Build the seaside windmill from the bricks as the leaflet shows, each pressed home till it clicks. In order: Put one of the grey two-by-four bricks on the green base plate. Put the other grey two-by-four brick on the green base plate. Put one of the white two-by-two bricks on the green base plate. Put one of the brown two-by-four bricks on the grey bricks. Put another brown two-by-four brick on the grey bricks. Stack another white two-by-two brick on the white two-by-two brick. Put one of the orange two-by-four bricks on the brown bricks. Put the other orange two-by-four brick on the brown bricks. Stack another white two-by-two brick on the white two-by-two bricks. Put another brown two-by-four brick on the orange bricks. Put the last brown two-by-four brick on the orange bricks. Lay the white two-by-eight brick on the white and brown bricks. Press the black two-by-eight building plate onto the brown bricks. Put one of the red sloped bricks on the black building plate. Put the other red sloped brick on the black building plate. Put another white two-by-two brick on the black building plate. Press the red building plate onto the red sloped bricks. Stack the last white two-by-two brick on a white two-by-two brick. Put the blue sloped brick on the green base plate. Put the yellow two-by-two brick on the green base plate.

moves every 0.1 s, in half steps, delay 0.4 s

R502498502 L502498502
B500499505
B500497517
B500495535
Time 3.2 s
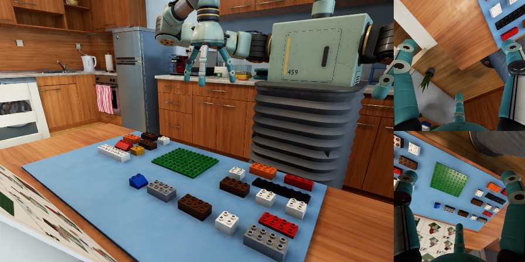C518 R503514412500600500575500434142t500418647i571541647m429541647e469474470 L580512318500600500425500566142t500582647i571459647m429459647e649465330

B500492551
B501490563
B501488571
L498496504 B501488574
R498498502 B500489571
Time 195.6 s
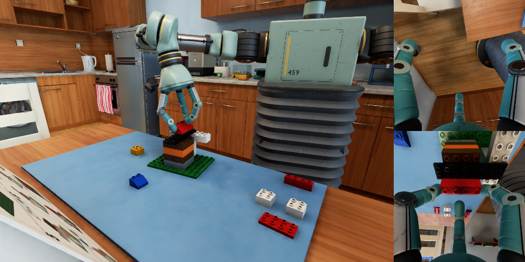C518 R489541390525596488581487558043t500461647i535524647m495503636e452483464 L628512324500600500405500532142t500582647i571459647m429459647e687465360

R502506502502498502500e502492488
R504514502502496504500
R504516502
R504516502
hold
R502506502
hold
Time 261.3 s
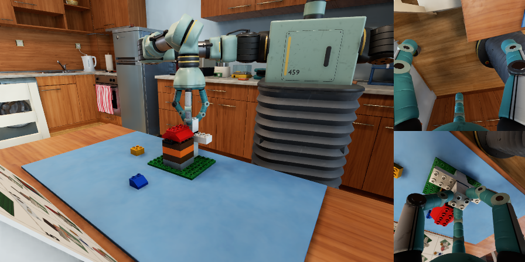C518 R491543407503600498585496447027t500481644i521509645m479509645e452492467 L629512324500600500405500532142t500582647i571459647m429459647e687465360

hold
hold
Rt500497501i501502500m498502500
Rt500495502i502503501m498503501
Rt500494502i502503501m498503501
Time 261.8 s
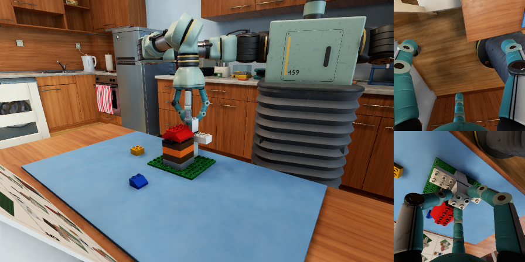C518 R491542407503600498585496447034t500477644i524511646m476511645e452492467 L629512324500600500405500532142t500582647i571459647m429459647e687465360

Ri502503501
Rt500497501
Rm499501500
Ri501501500
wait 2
R502476502
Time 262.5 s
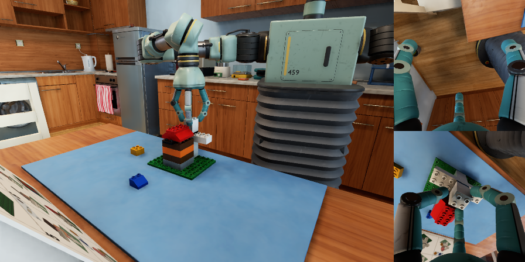C518 R491542407503600498585496447046t500469646i527515647m473515646e452492467 L628512324500600500405500532142t500582647i571459647m429459647e687465360

R500454500502500502500
R496432488508500512500
R488430472516502524500
R475448444524502532500
R461476420526502536500
R451504404528502538500e541438368
R447522397526502538500e551436370
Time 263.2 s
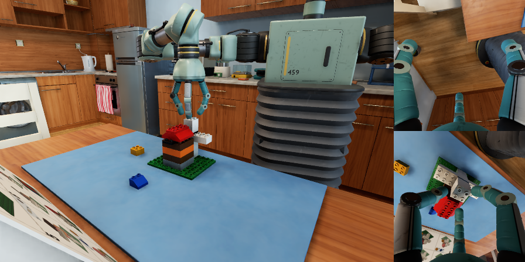C518 R491535406500600500585500447046t500469646i527516647m473515646e452490465 L628511324500600500405500532142t500582647i571459647m429459647e687465360

R443530397526502540500e561442371
R443536399524502538500e569460373
R445540401524502538500e579478371
R447546403524500538500e589498369
R449556407524500540500
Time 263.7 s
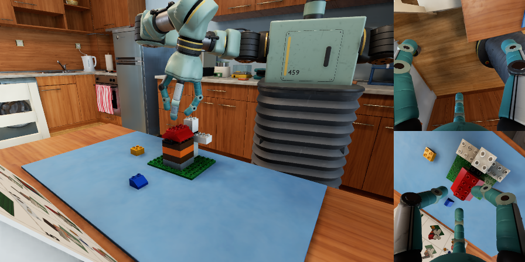C518 R480534387473594521579534449046t500469646i527516647m473515646e461476435 L628512323500600500405500532142t500582647i571459647m429459647e687465360

R455570418524500540500
R469582438524500538500
R482590464524500538500
R496584488524500536500
R504568504522500536500
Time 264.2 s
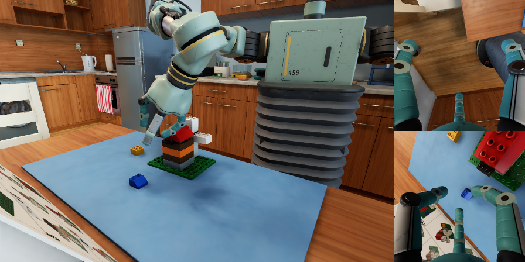C518 R468544367449577537564563457046t500469646i527516647m473515646e479475409 L629512323500600500405500532142t500582647i571459647m429459647e688465360

R506540508516500526500
R504518506
hold
R500500504
hold
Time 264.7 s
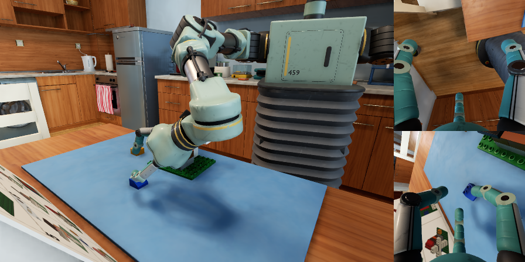C518 R466558362433556548546583468046t500469646i527516647m473515646e494488396 L629512323500600500405500532142t500582647i571459647m429459647e688465360

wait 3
R498498504
hold
hold
R500498504
hold
hold
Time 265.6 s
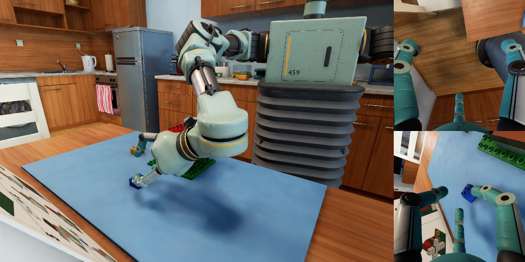C518 R466559363430553549543585470046t500469646i527516647m473515646e497492394 L629512323500600500405500532142t500582647i571459647m429459647e688465360

hold
R488504512500498500500
R478510520
R466518528
R462520528
R472524522
R484526514
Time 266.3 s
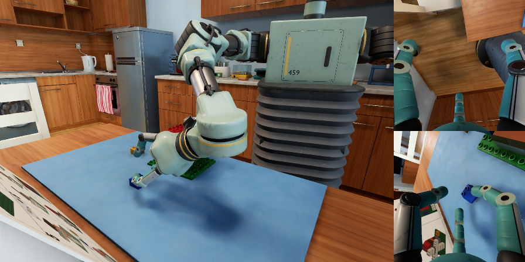C518 R466560363430553549543585470046t500469646i527516647m473515646e497492394 L629512323500600500405500532142t500582647i571459647m429459647e688465360

R496526506
R500520504
R502512502
hold
hold
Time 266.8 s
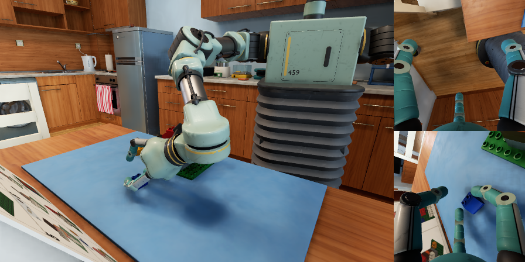C518 R460566367430553548543585470046t500469646i527516647m473515646e492496397 L629512324500600500405500532142t500582647i571459647m429459647e688465360

hold
Rt500504500i496498500m503499500
Rt500512500i490494500m510495500
Ri490494500
Rt500512500i489494500m510494500
Rt500501499i496499498m503499498
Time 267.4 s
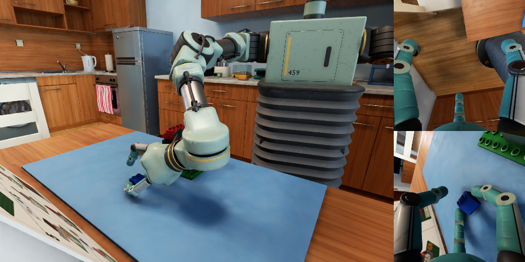C518 R460567367430553548543585470046t500470647i527515647m473515646e493497397 L629512324500600500405500532142t500582647i571459647m429459647e688465360

Rt500505496i487494493m512494494
Rt500512492i477489486m522489487
Rt500518489i471486481m529486482
Rt500514492
Rt500508496
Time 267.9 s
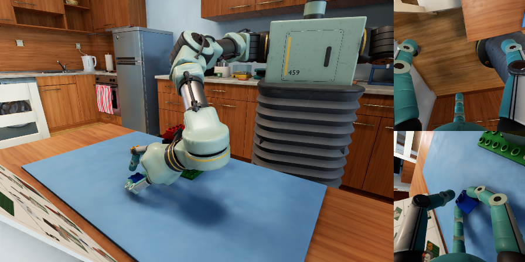C518 R460567367430553548543585470028t500482645i521510647m478510647e493497397 L629512324500600500405500532142t500582647i571459647m429459647e688465360

Rt500506497
hold
hold
R500488504i471491483m528492484
R500476504
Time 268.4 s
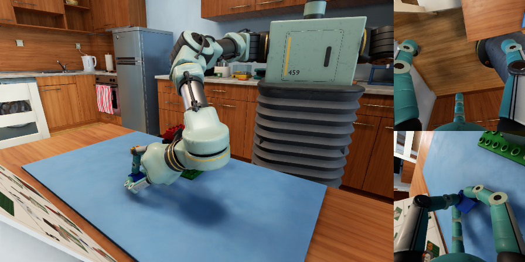C518 R460567367430553548543585470018t500491640i520505645m479505645e493497397 L629512324500600500405500532142t500582647i571459647m429459647e688465360

R500462502m529492484
R504456504
R520444506498498498500i471492483m529493484
R546440510
R578442517
R604454525500500498500
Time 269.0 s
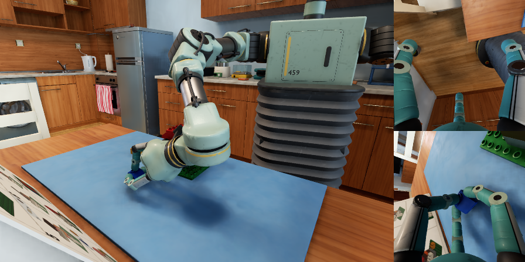C518 R460564367430553548543585470018t500491640i520505645m479505645e492493398 L629512324500600500405500532142t500582647i571459647m429459647e688465360

R620466531500500498500
R626476535498500496500
R626490541t500506497i470492483e536484478
R618504545498498496500e538494476
R587532553m530494484e526516482
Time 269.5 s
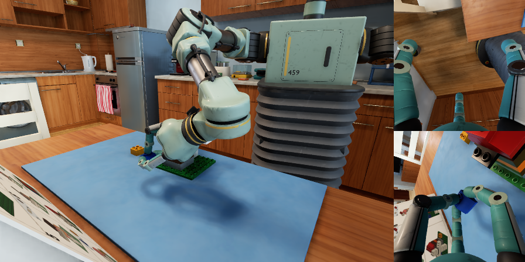C518 R473553370430554547545584470018t500491640i520505645m479505645e493482397 L629512324500600500405500532142t500582647i571459647m429459647e688465360

R555554555e508538492
R520564548498500498500
R498556536498500496500
R490534520
R492516512i470493482
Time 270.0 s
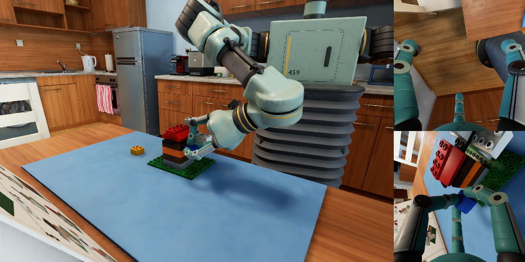C518 R497554379430556545547583470018t500491640i520505645m479506645e498481394 L629512323500600500405500532142t500582647i571459647m429459647e688465360

hold
Ri469493482
Rt500505497
hold
hold
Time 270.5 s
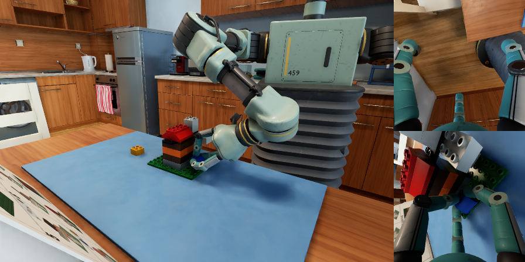C518 R497563384431557545548582469018t500492640i520505645m479506645e495487395 L629512324500600500405500532142t500582647i571459647m429459647e688465360

R498498502
hold
R498498502t500505498
R498498502
hold
Rm531494483
Ri468493481
hold
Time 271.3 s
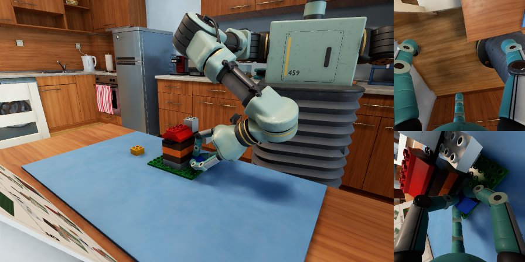C518 R497563384431557545548582469018t500491641i520505645m479506645e495487395 L629512323500600500405500532142t500582647i571459647m429459647e688465360

R498500504t500504497i469494482
R494506506498500502500
R492512508
R492514508t500504498
R496512504498500500500
R498508502
R500504502
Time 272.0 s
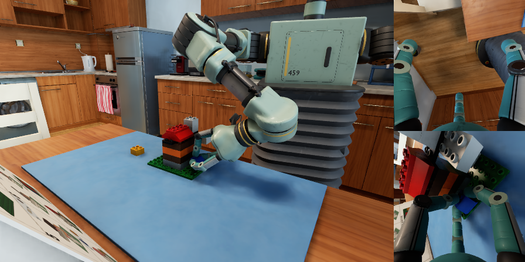C518 R496564384431557545548582469018t500491640i520505645m479506645e495488396 L629512323500600500405500532142t500582647i571459647m429459647e688465360

R500502502i468494482
hold
R500502502
Rt500503499i469494482
hold
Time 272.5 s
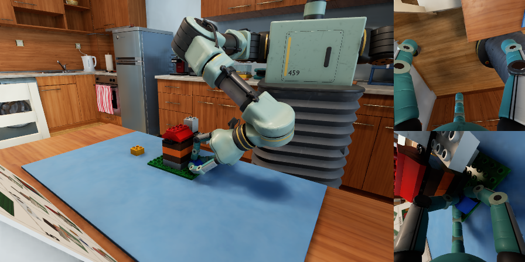C518 R496566385431557544548582468018t500491641i520505645m479506645e494490396 L629512323500600500405500532142t500582647i571459647m429459647e688465360

hold
R498502502i468494481
R498506502m531495483
R500512502i468495482
R502516502
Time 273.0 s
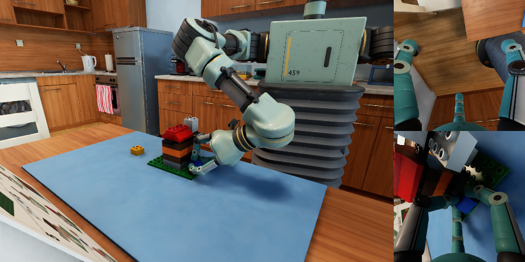C518 R496567385431557544548582468018t500491641i520505645m479506645e494490396 L629512324500600500405500532142t500582647i571459647m429459647e688465360

R502520500
R502522500i467495481
Rt500510494i472492485m527492485
hold
Ri472495485
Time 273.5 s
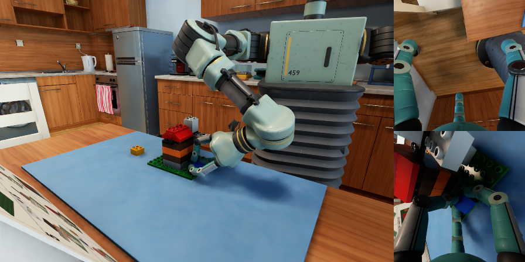C518 R496568385431557544547582468019t500489642i520503644m479504644e495491395 L629512324500600500405500532142t500582647i571459647m429459647e687465360

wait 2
R498504506
R496496506t500510496i480493490m519494490
R494494506t500503498i492499497m507499497
R496492506t500498500i501500500m499500500
R496492506t500497501i502500500m498500500
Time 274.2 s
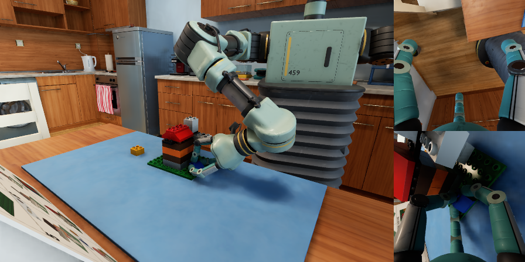C518 R496569384431557544547582468021t500487642i521500644m479500644e496492395 L629512324500600500405500532142t500582647i571459647m429459647e687465360

R498490504t500495501i502500500m498501500
R500488504t500495501i503501500m497501500
R500486502t500489503i505509501m494508501
R500488502t500489503i504511501m496510501
R500488502t500490503i503511501m498510501
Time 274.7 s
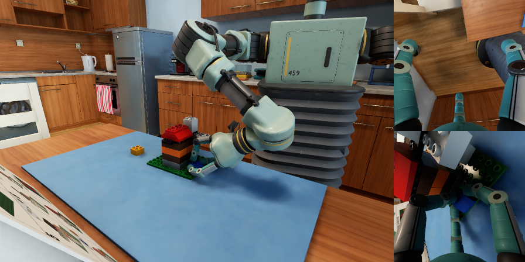C518 R496568385431557544548582468025t500486642i523501645m477502645e495491396 L629512323500600500405500532142t500582647i571459647m429459647e688465360

R498490504t500493502i501507501m500507501
R498490504i500504501m500504501
hold
R500496502i500502500
Ri500501500m500501500
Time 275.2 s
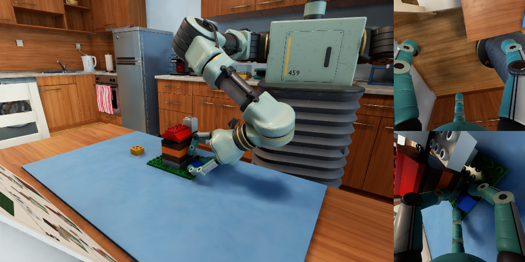C518 R496566385431557544548582468041t500473645i527511646m473511645e494489396 L629512323500600500405500532142t500582647i571459647m429459647e688465361

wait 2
R504482498
R510468494500498498500
R512454492504492488500
R512452494508482474500
R508448494510476464500
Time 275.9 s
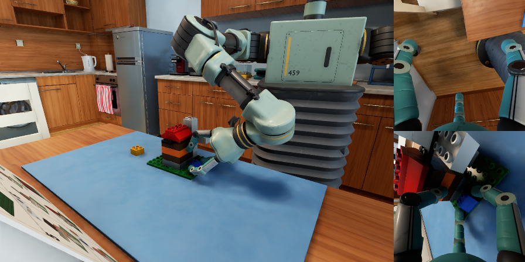C518 R496565385431557544548582468046t500469646i527516647m473515646e494489396 L629512323500600500405500532142t500582647i571459647m429459647e688465360

R508446494510472460500
R508442492510472462500
R510438492510470462500
R510436490508468462500
R510436492506468464500
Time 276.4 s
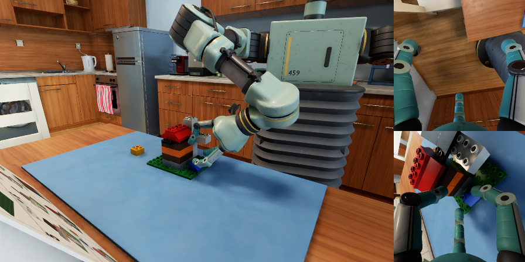C518 R498558383434563541559577475046t500469646i527516647m473515646e492481398 L629512323500600500405500532142t500582647i571459647m429459647e688465360

R510436492506466464500
R508436492506466466500
R508436492504464466500
R506436492502464466500
R504436496502464468500
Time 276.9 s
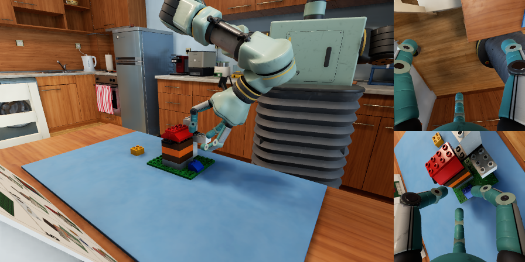C518 R501546381446577533581559496046t500469646i527516647m473515646e485470405 L629512323500600500405500532142t500582647i571459647m429459647e688465360

R498436500500462468500
R488440506500462470500
R474448516498460470500
R462466524496460472500
R454484532496460472500
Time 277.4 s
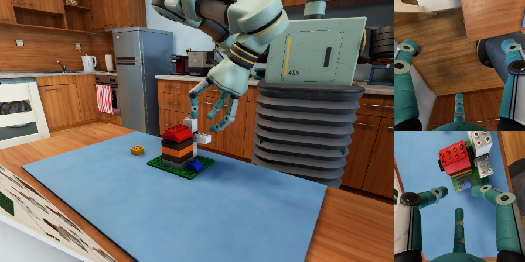C518 R503532378460589522591535522046t500469646i527516647m473515646e478460415 L629512324500600500405500532142t500582647i571459647m429459647e688465360

R450502536494460472500
R448514537494458474500
R450522536492458476500
R452526536490458476500
R454526536488458478500
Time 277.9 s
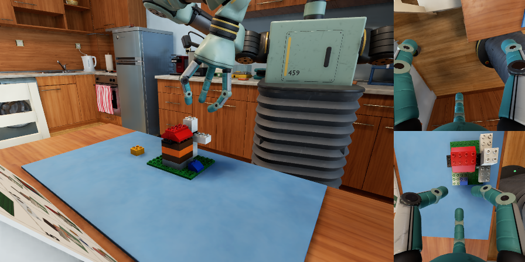C518 R497524381475596512586517548046t500469646i527516647m473515646e467459432 L629512324500600500405500532142t500582647i571459647m429459647e688465360

R454526536488458478500
R454526536486458480500
R454526536486458480500
R454528534484458482500
R454528534482458482500
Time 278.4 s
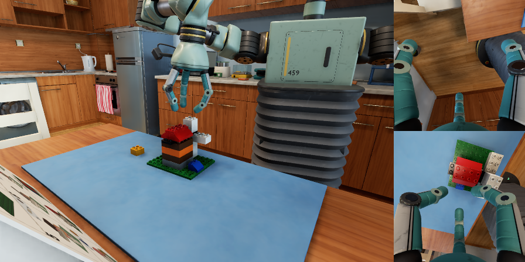C518 R487530388491600500570506571046t500469646i527516647m473515646e457468451 L629512324500600500405500532142t500582647i571459647m429459647e687465360

R454528534480458484500
R454526536478458484500
R454526536478458486500
R454528536478458486500
R454528534476458488500
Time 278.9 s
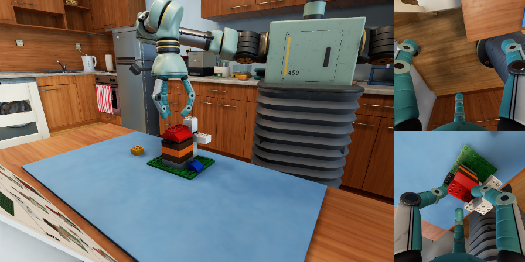C518 R477536394507599489546506589046t500469646i527515647m473515646e452478470 L628512324500600500405500532142t500582647i571459647m429459647e687465360

R454528534474458488500
R454526534472460490500
R454526536472460490500
R454526536470462490500
R454528534470462492500
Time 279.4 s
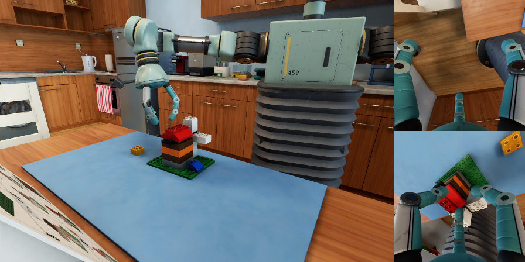C518 R468542401523595478519518597046t500469646i527516647m473515646e452485485 L628512324500600500405500532142t500582647i571459647m429459647e687465360

R456528534468462494500
R456528534466462494500
R456528534464464494500
R454528534464466496500
R456528532464466498500
